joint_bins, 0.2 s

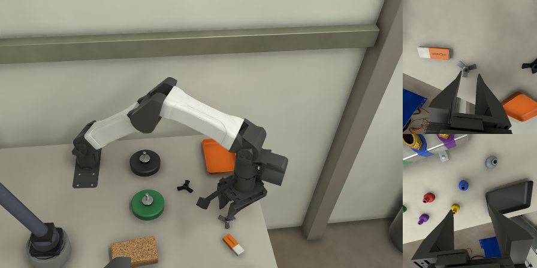R joints -1 26 71 84 88 0, 398 -297 127, -1 4 -100, 2 100 4, 75. L joints 25 48 56 76 90 52, 444 80 38, 0 0 -100, -45 90 0, 34. Camera 293 -583 1014, 8 69 -71, 100 -7 4

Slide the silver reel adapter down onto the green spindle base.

128 128 128 128 128 128 255 128 129 128 128 128 128 117
